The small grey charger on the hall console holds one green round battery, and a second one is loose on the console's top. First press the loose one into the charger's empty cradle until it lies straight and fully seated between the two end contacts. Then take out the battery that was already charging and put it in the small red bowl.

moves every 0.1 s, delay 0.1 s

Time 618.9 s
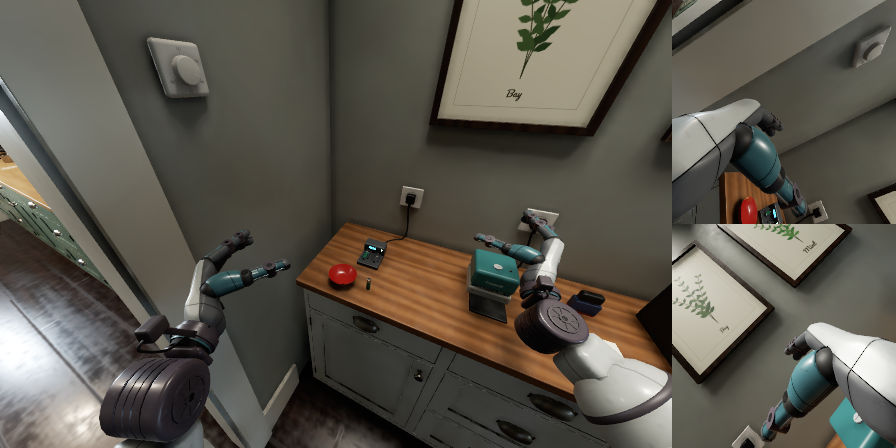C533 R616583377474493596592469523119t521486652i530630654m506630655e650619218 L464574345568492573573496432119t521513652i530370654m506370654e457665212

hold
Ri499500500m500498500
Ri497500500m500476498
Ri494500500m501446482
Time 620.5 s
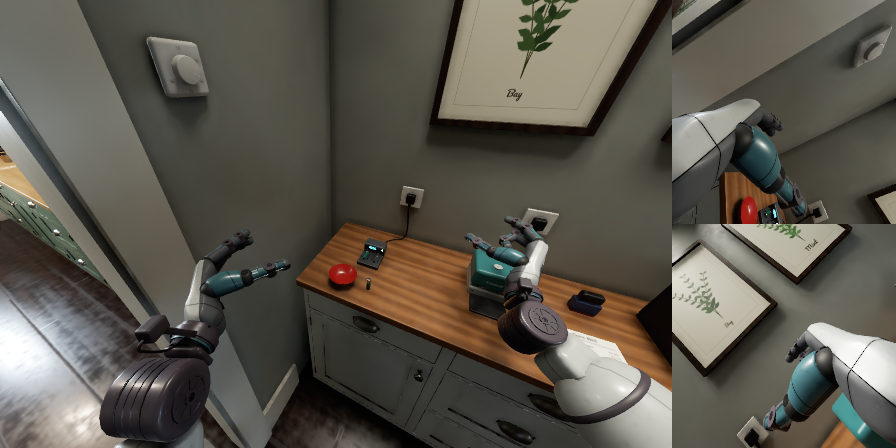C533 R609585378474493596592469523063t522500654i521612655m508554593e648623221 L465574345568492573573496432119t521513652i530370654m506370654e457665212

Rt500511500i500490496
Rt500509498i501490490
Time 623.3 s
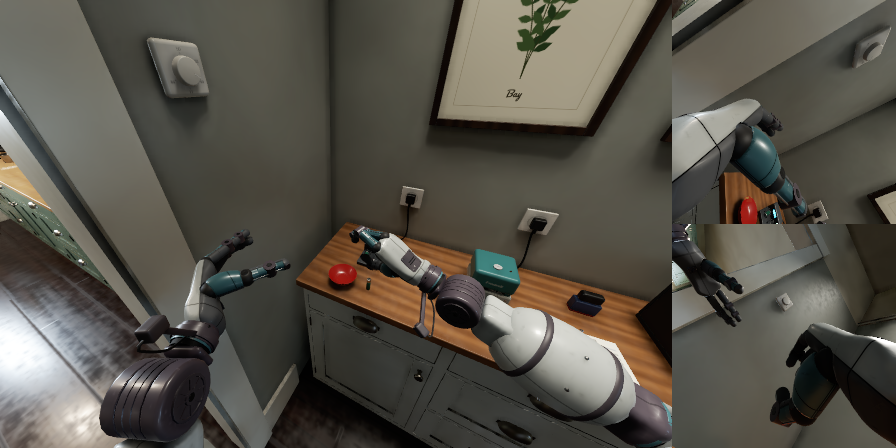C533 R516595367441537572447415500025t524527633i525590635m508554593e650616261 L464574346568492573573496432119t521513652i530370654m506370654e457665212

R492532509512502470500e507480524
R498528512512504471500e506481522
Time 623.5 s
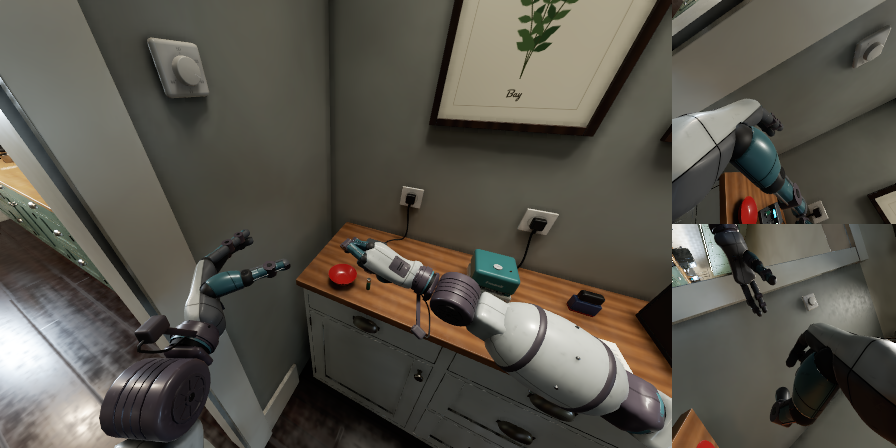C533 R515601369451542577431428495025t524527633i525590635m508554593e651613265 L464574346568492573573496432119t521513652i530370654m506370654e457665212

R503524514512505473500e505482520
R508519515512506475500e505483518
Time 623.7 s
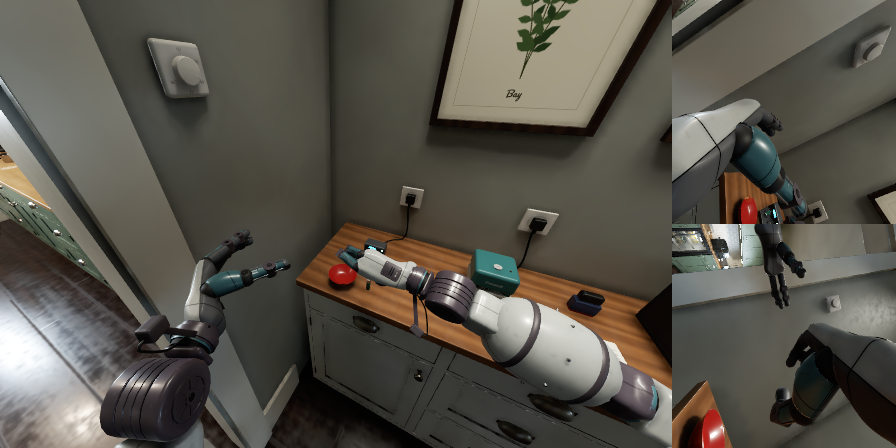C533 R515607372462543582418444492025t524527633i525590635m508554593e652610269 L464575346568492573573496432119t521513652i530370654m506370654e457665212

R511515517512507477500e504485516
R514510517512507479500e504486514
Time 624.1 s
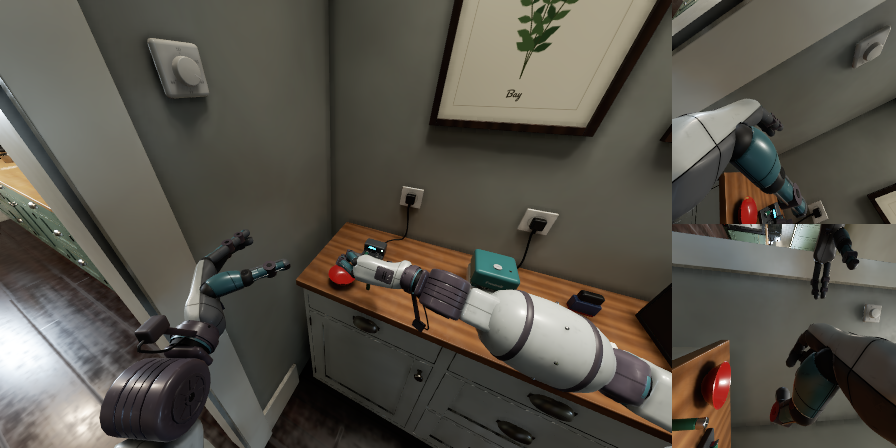C533 R522611379483537591404472493025t524527633i525590635m508554593e654605275 L464574345568492573573496432119t521513652i530370654m506370654e457665212

R514499515511508485500e502489511
R514498513510507487500e502490509
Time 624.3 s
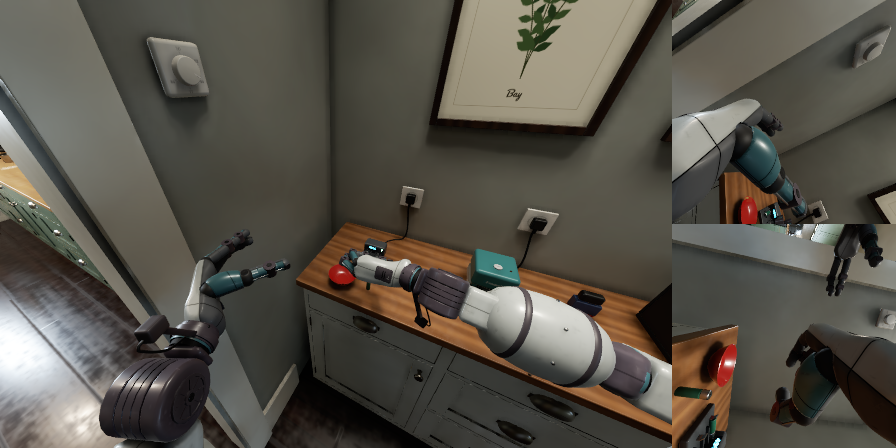C533 R524611382490532594402481496025t524527633i525590635m508554593e654604276 L464574345568492573573496432119t521513652i530370654m506370654e457665212

R513496512508506489500e502492507
R511495510507505491500e501494506
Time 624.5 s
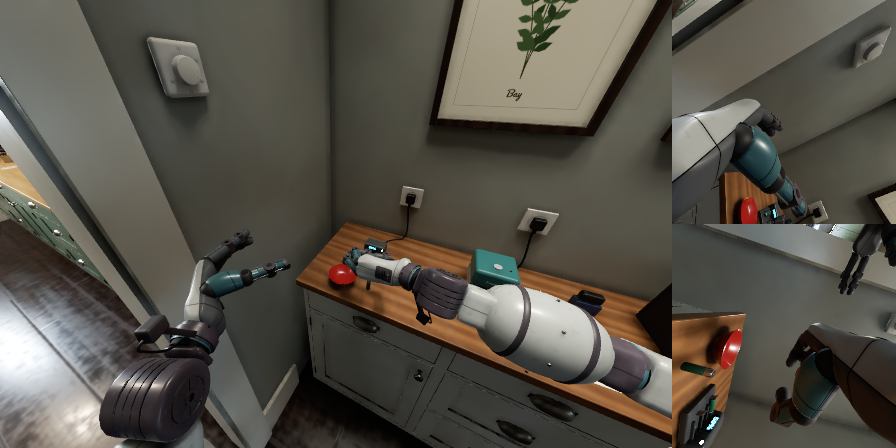C533 R528610385498525597400491500025t524527633i525590635m508554593e654601278 L464574345568492573573496432119t521513652i530370654m506370654e457665212

R509495508506504493500e501495504
R507497505505503495500e501496503
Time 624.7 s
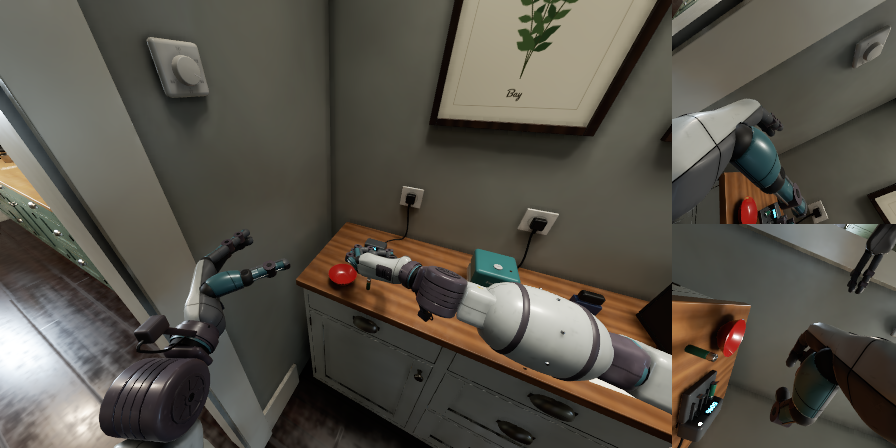C533 R530609387502521598400497503025t524527633i525590635m508554593e655600279 L464574345568492573573496432119t521513652i530370654m506370654e457665212

R505497504504503496500e500497503
hold
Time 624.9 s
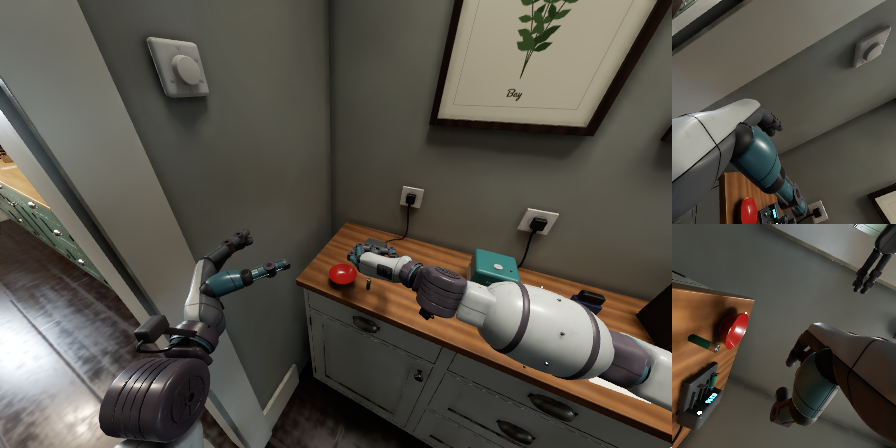C533 R531608388504518598400499504025t524527633i525590635m508554593e655599279 L464574345568492573573496432119t521513652i530370654m506370654e457665212

hold
hold
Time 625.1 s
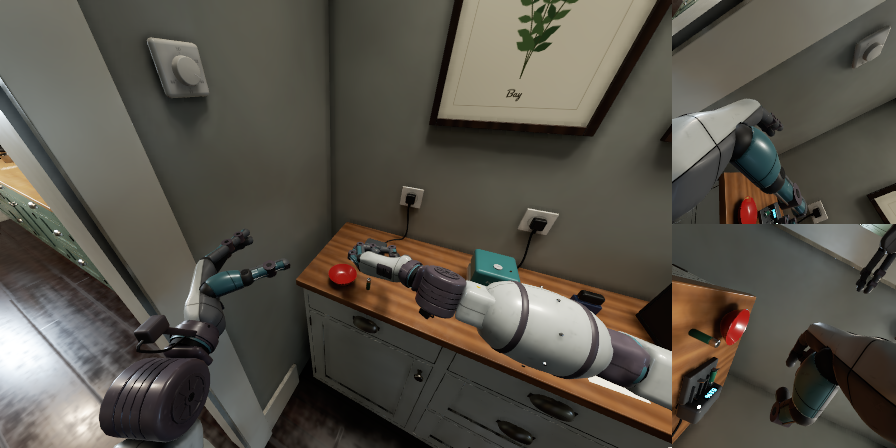C533 R531608388505517598400500505025t524527633i525590635m508554593e655599280 L464574346568492573573496432119t521513652i530370654m506370654e457665212

hold
R500508499
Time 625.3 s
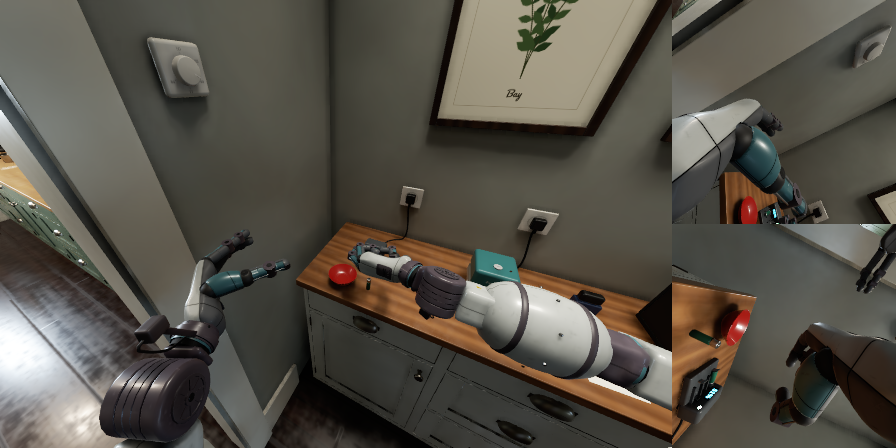C533 R531608388505517598400500505025t524527633i525590635m508554593e655599280 L464574346568492573573496432119t521513652i530370654m506370654e457665212

R499517499
R499530499
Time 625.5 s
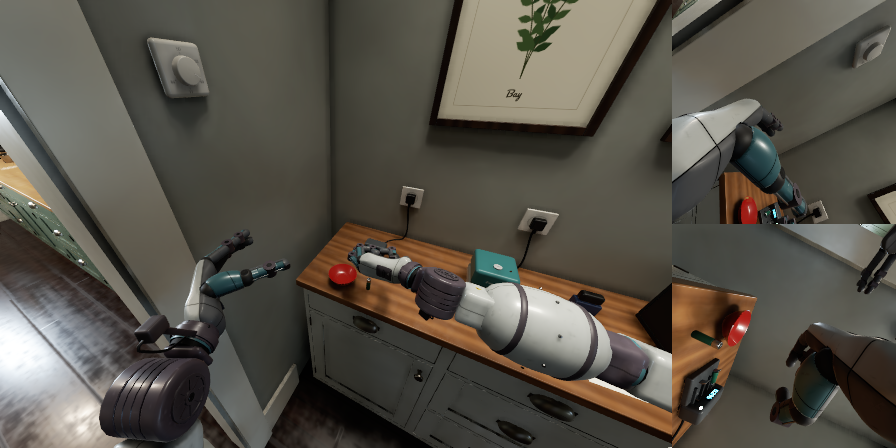C532 R531611388505518598400500505025t524527633i525590635m508554593e654601279 L464574346568492573573496432119t521513652i530370654m506370654e457665212

R498537499
R498543498
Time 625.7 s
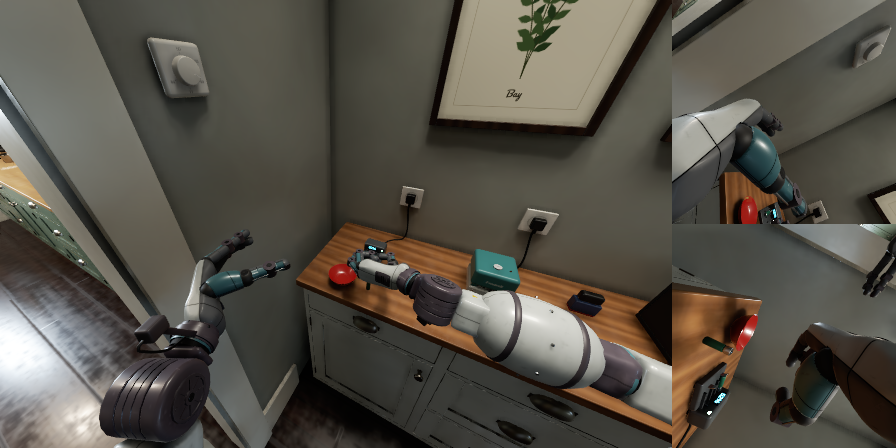C533 R531618388505517598400500505025t524527633i525590635m508554593e652606276 L464574346568492573573496432119t521513652i530370654m506370654e457665212

R498541498
R499534498
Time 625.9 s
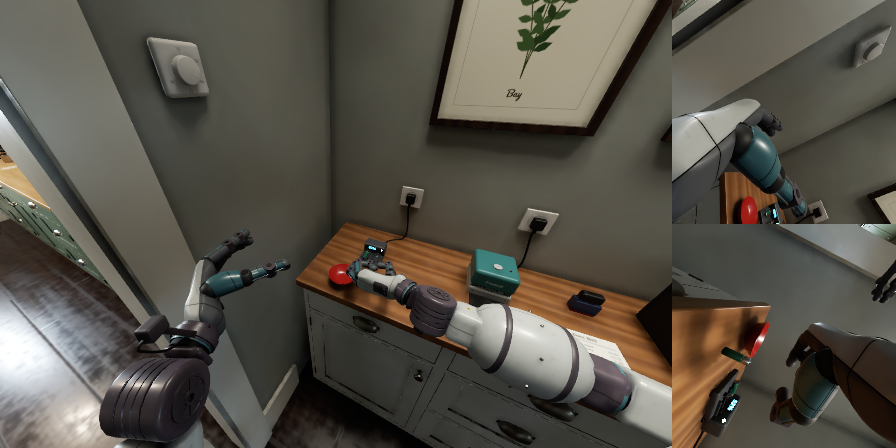C533 R531627388505517598400500505025t524527633i525590635m508554593e649612272 L464574345568492573573496432119t521513652i530370654m506370654e456665212

R499524499
R500513499
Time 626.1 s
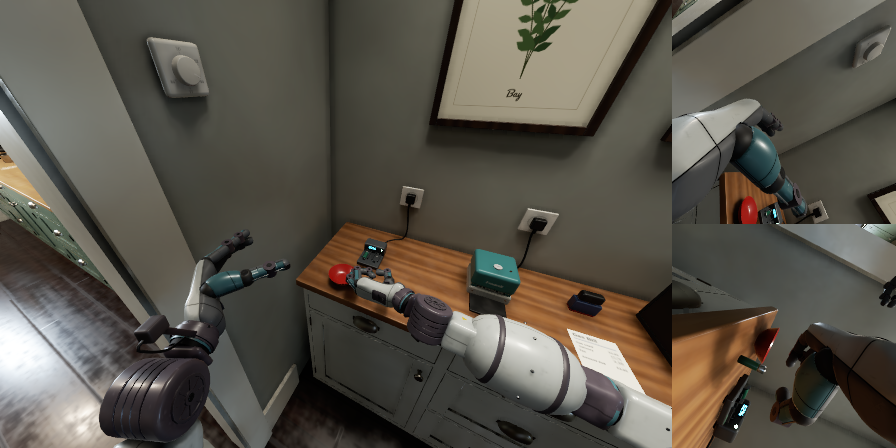C533 R530632387505517598400500505025t524527633i525590635m508554593e648616269 L464574345568492573573496432119t521513652i530370654m506370654e457665212

hold
hold
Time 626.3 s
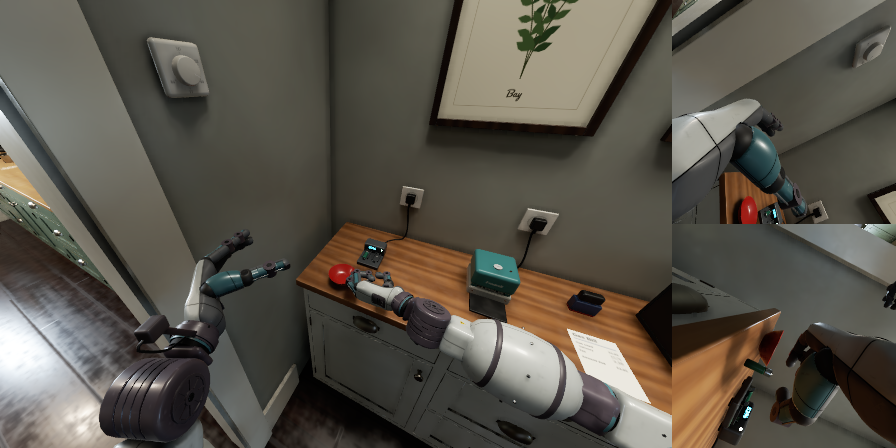C533 R530633387505517598400500505025t524527633i525590635m508554593e647617268 L464574345568492573573496432119t521513652i530370654m506370654e457665212

hold
R500507501t500503500i500496500
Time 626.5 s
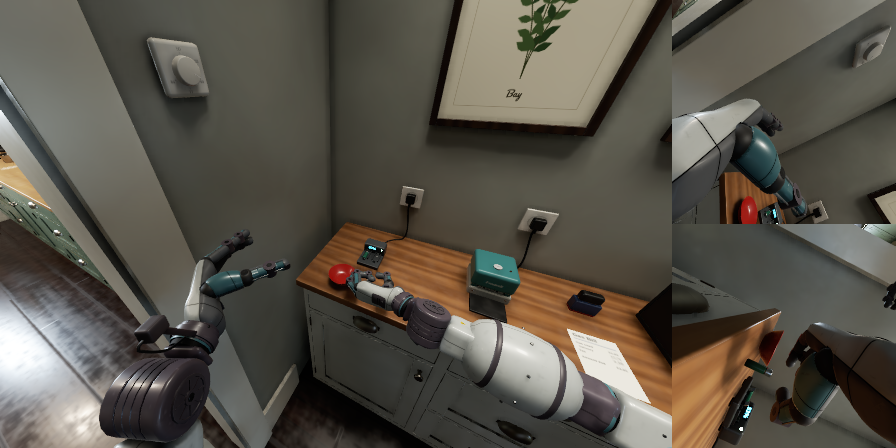C533 R530633387505517598400500505025t524527633i525590635m508554593e647617268 L464574346568492573573496432119t521513652i530370654m506370654e457665212

R500515501t500505500i501495500
R500524501i501495500
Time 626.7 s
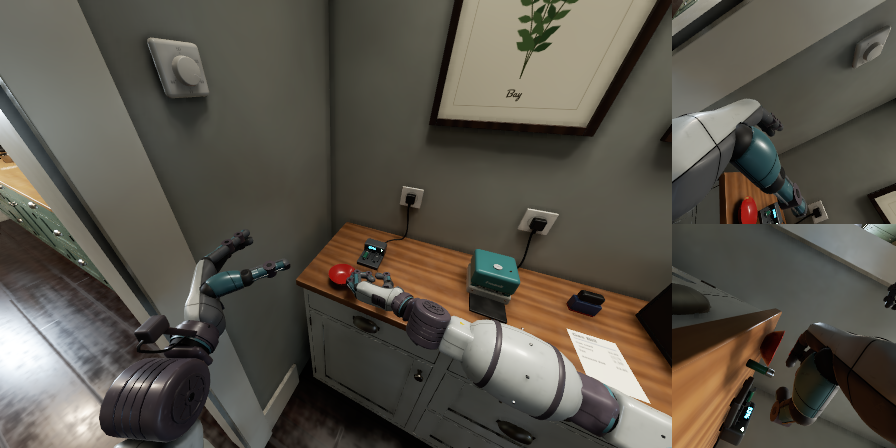C533 R531636387505517598400500505021t524529633i525587635m508554593e646619267 L464574346568492573573496432119t521513652i530370654m506370654e457665212

R500528501i501495500
R501526502i500495500
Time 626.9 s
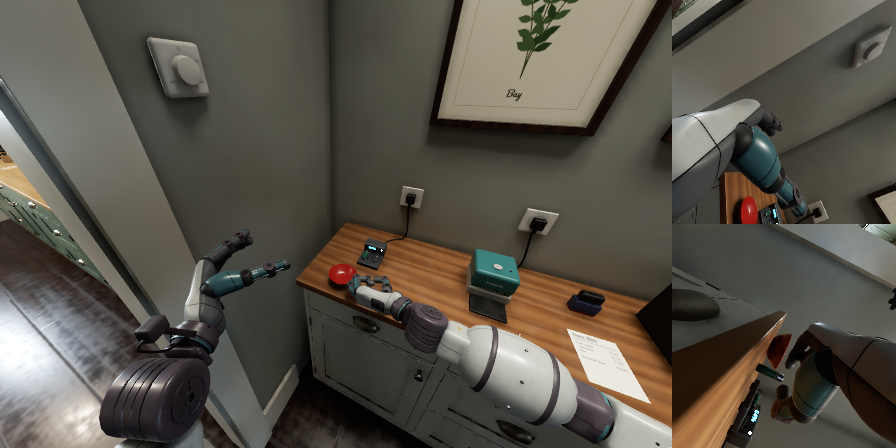C533 R531642388505517598400500505017t524532633i526584635m508554593e644622265 L464574346568492573573496432119t521513652i530370654m506370654e457665212

R500519501t500501500i500495500
R500510501t500502500i500495500
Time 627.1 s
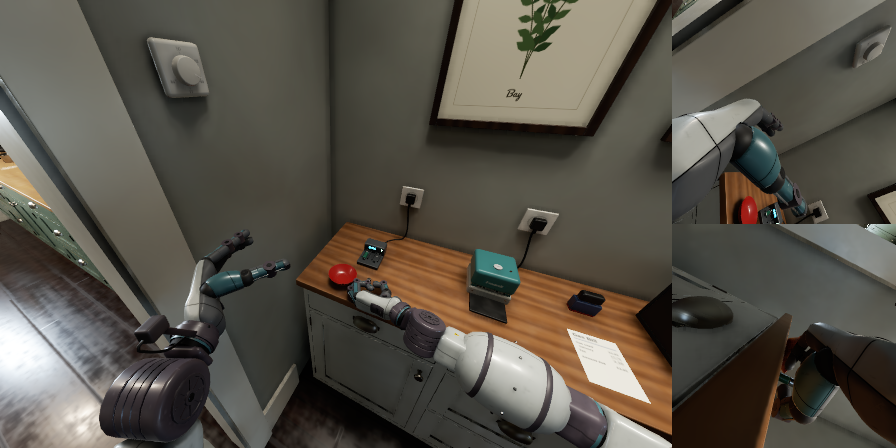C533 R531646388505517598400500505015t524532633i526581635m508554593e642625263 L464574345568492573573496432119t521513652i530370654m506370654e457665212

Rt500503500i501495500
Rt500504500i501495500
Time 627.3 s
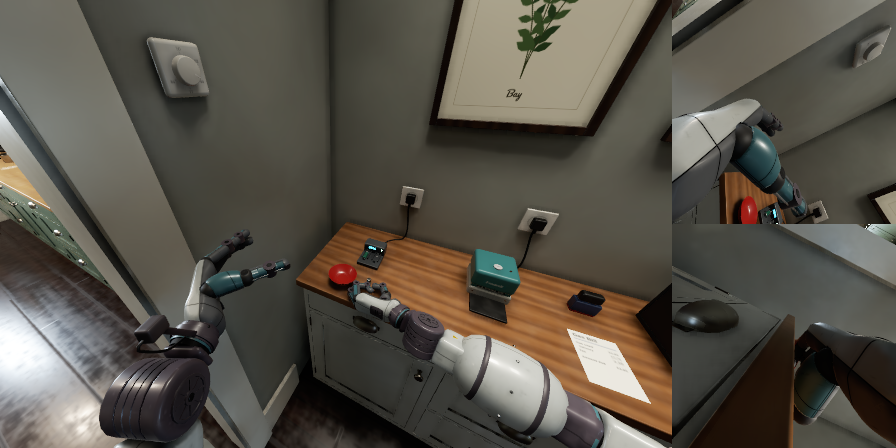C533 R531647388505517598400500505013t524533633i526579635m508554593e642626262 L464574345568492573573496432119t521513652i530370654m506370654e457665212

Rt500504500i501495500
Rt500504500i500495500
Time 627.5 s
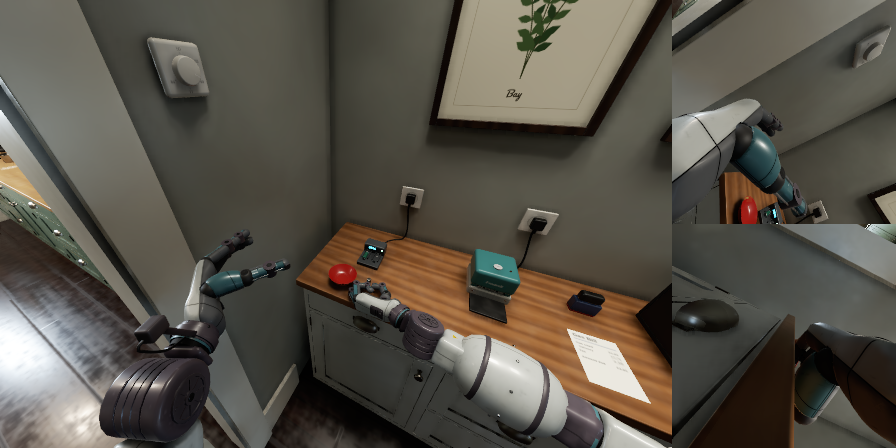C533 R531647388505517598400500505008t524536633i527575635m508554593e642626262 L464574346568492573573496432119t521513652i530370654m506370654e457665212

Rt500503500i500495500
Rt500503500i500495500
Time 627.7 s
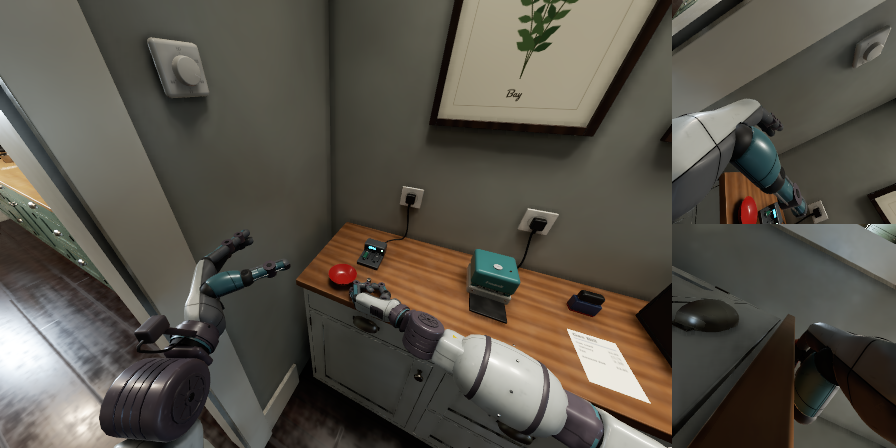C533 R531647388505517598400500505004t524538633i527572635m508554593e642626262 L464574346568492573573496432119t521513652i530370654m506370654e457665212

Rt500504500i501495500
Rt500500499i500499500
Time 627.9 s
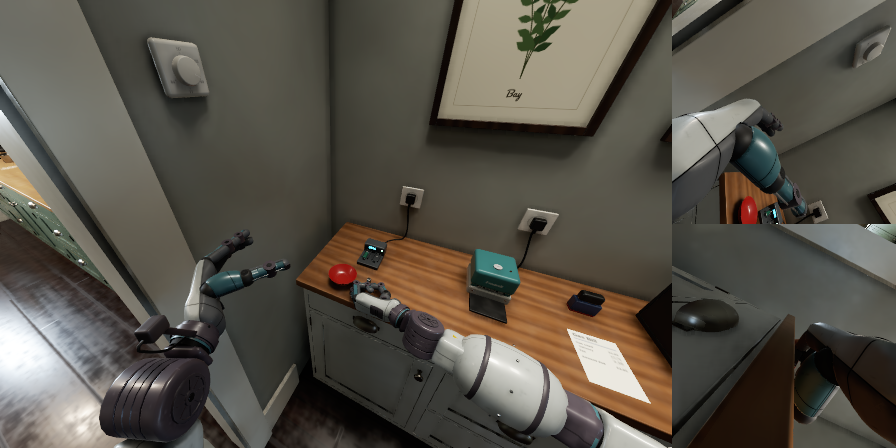C533 R531647388505517598400500505002t524539634i527570636m508554593e642626262 L464574346568492573573496432119t521513652i530370654m506370654e457665212

Rt500502498i500498498m500500499
Rt501504498i501497497m500500496
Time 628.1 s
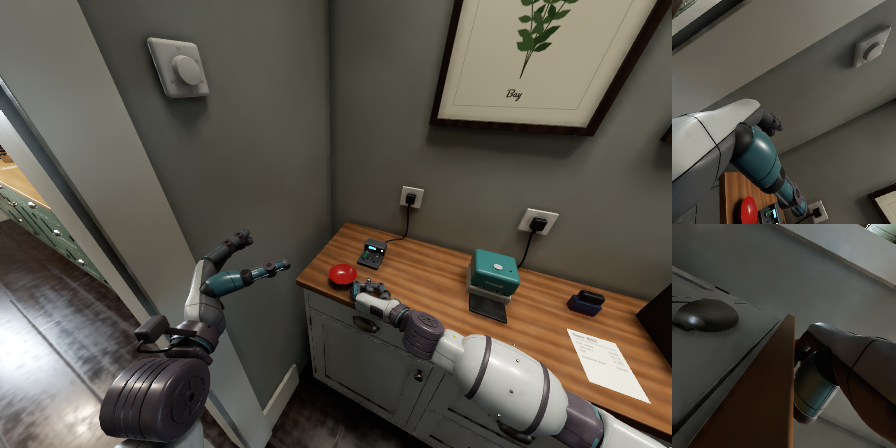C533 R531647388505517598400500505002t524539633i527570636m508554593e642626262 L464574346568492573573496432119t521513652i530370654m506370654e457665212

Rt501505498i501495497
Ri501496498m500500496
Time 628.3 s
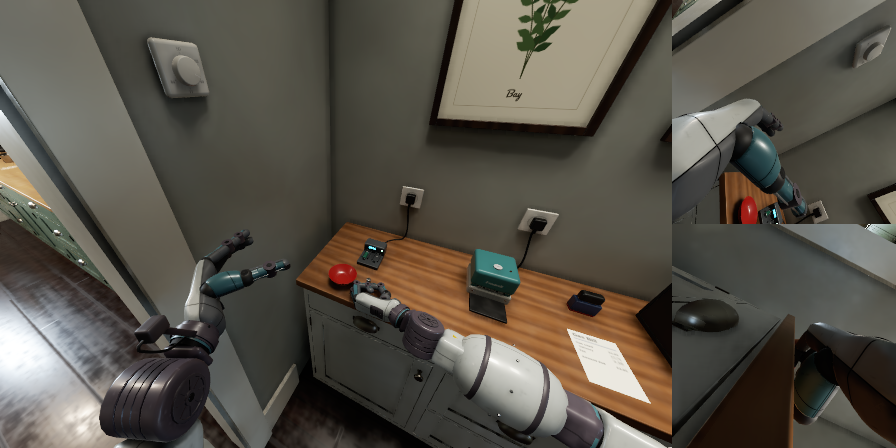C533 R531647388505517598400500505001t524540633i528569635m508554590e642626262 L464574346568492573573496432119t521513652i530370654m506370654e457665212

Rt501506498i501495498m500500496
Rm500500496
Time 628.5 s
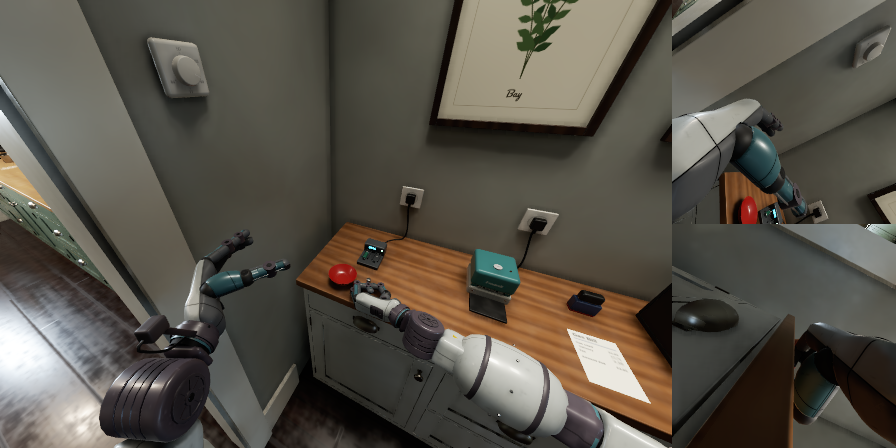C533 R531647388505517598400500505001t524541632i528569635m508555587e642626262 L464574346568492573573496432119t521513652i530370654m506370654e457665212

R500497500499500500500m500500496
R500490500498500501500m500500496
